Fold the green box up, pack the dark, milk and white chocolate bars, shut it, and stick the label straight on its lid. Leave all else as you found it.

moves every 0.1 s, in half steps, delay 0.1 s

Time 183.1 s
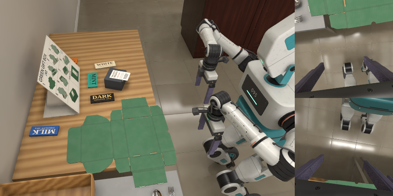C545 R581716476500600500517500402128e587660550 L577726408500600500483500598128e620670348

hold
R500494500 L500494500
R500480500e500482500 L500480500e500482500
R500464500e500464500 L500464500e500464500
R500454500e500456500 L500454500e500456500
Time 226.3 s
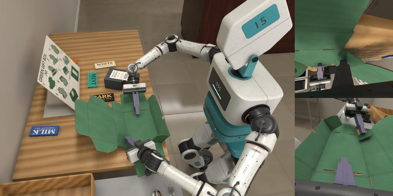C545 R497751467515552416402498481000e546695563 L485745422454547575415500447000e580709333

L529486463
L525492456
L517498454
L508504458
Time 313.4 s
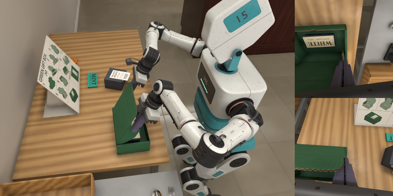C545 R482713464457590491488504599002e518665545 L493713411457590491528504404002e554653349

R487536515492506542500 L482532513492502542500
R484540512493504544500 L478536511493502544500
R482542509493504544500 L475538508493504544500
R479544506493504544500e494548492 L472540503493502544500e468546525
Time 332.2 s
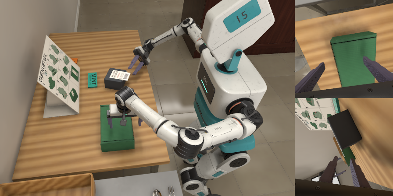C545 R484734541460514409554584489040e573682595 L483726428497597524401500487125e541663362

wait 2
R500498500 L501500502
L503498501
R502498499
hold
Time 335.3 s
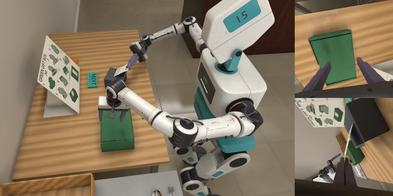C545 R479718529461514409554583490000e575680595 L464718431482596522402484488084e537661371

R494478385499488494500 L478492500499500507460
R492490372499488494500e443504484 L496498500499498503460e502500499
R493494369501486493500 L500500500501498502460e503494496
R493494369501486493500 L500500500500500500460
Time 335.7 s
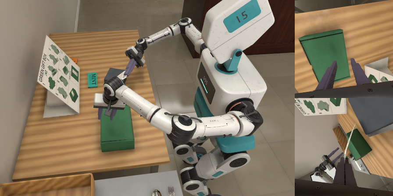C545 R478713504471516406559580495000e567681593 L459717431477595521403479487045e536660374

R493498369500488491500 L500500500500500500460
R492496370498488492500
R492496370499488494500
R492496370501488493500
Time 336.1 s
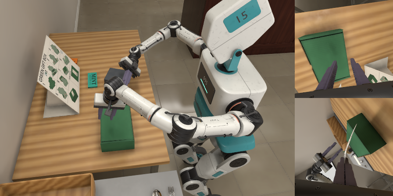C545 R477712474482517403564577502000e549682585 L459717431477595521403479487033e536659374

R492494372501488493500e414496425 L500500500500500500478
R494496385499490494500e425492425
R494498407500492496500e443496434
R496498442501494497500e464502455 L500500500
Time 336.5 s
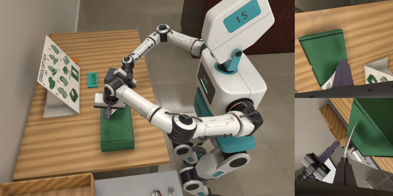C545 R475712448493518402568573508000e531682570 L459717431477595521403479487000e536659374

R497498477
hold
hold
hold
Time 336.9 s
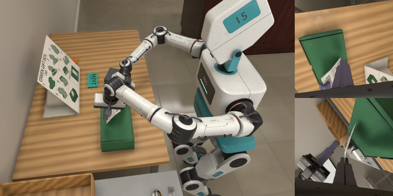C545 R475711443494518402568573509000e526682564 L459717431477595521403479487000e536660374

hold
hold
R499502503
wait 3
R500514500 L499508512
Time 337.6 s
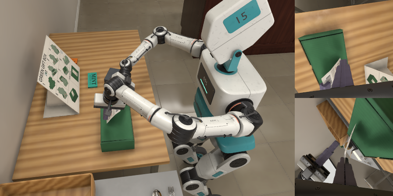C545 R475711443494518402568573509000e527682564 L459717431477595521403479487000e536660374

R501528502500498500500 L495518525
R509540505 L493528539
R519550506500498500500 L491534545500498500500
R524554504 L492540542
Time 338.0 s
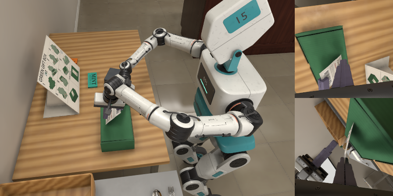C545 R475717443495518402568573510000e527685564 L458720436477595521403479487000e534662378

R521552503 L494546534
R514544502 L496542520
R507534501500500500514 L499536507
R503516501 L500536500
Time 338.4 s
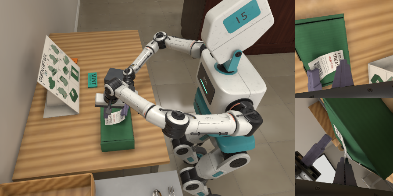C545 R480728444496518402568573510000e528692565 L457730443477595521403479486000e532666383

R500500500 L500536500
R500492500 L500524500
R501492502
R498494514
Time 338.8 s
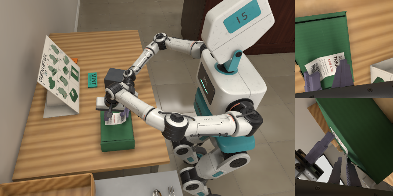C545 R480729444496518402568573510014e528693565 L457734444476595521403479486000e532669383

R499496525
R502494539
R502492548
R500492554
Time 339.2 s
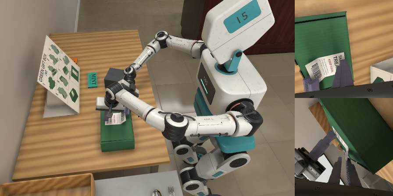C545 R481728449495518402568573510014e531691569 L457735444476595521403479486000e532669383

R501492555499500498540 L500512500
R500488563499500498540 L500496500
R500482576500498500540e531480531 L507478501
R500474603500498500540e545472540 L538474506
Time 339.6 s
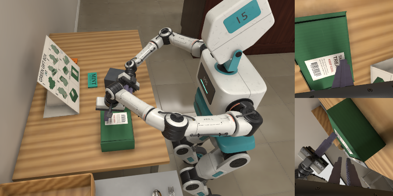C545 R481726462495518402568572510014e537689576 L457734444476595521403479486000e532668383

R501470624500500500540e553476543 L567490509
R500476614500500500527e549486536 L553520507
R499482583e530492521 L517538503
R499490543e511494508 L500532500
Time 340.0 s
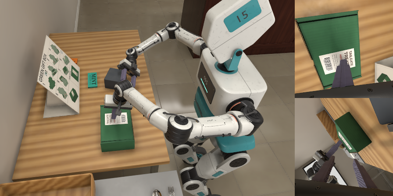C545 R481720486495518402568573510060e548684584 L467733445476595521403478486000e534664376

R500498513 L499512498
L499496498
L506478499
L536476505
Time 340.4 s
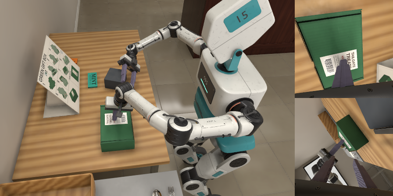C545 R481719492496518402568572510060e550683586 L467735445476595521403479486000e534665376

L563490511
L548518507
L517538503
L502532499
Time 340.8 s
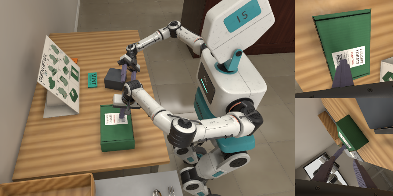C545 R481718492496518402568573510060e550683586 L476733446476595521403478486000e536663371

L500512500
L500498500
L504478496499500498540
L525448474500500500540e520466472
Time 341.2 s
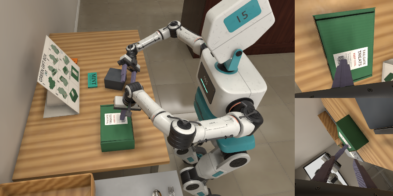C545 R481719492496518402568572510060e550683586 L477735446476595521403479486000e536664371

L549426451500500500540e540454442
L568424435500500500540e556458423
L575432430500500500540
L566444439499500498533
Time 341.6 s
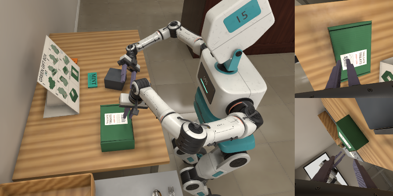C545 R481719492496518402568572510060e550683586 L486721437476595521403478486027e544656360

L550458453
L528478475
hold
L500500500
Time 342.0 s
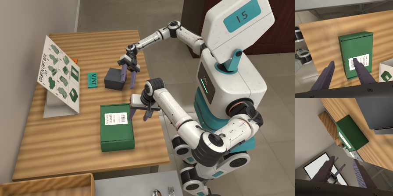C545 R481719492496518402568572510060e550683586 L497712427476595521403478486060e554652349

hold
hold
hold
hold
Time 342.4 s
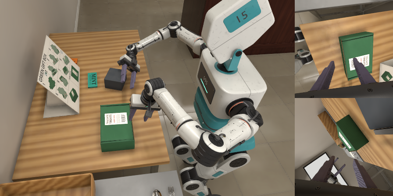C545 R481719492496518402568572510060e550683586 L497712427476595520403479486060e553652350

hold
hold
hold
hold
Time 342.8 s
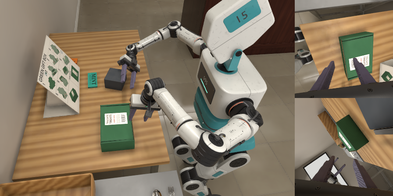C545 R481719492496518402568572510060e550683586 L497712427476595520403479486060e553652350

hold
hold
hold
hold
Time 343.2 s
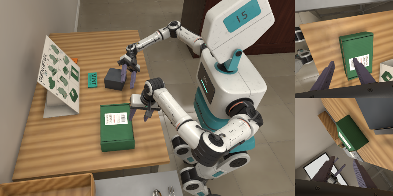C545 R481719492496518402568572510060e550683586 L497712427476595520403479486060e553652350

done
